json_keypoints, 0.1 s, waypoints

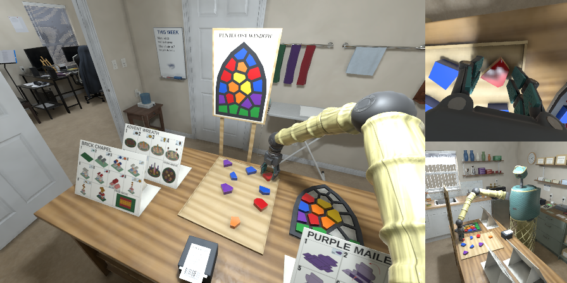R 894 -337 904, 0 0 -100, -71 -70 0, 60. Base. Head 0 33. Camera 139 -1 1627, 83 0 -55, 0 -100 0
{"arm": {"points": [894.0, -337.3, 1024.2, 922.5, -308.8, 904.3, 865.3, -365.2, 904.2]}, "base": [0.0, 0.0, 0.000], "head": [-0.003, 0.584]}

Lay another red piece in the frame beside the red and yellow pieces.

{"arm": {"points": [893.5, -337.3, 1020.2, 922.1, -308.8, 900.3, 864.8, -365.3, 900.1]}, "base": [0.1, 0.1, -0.001], "head": [-0.001, 0.584]}
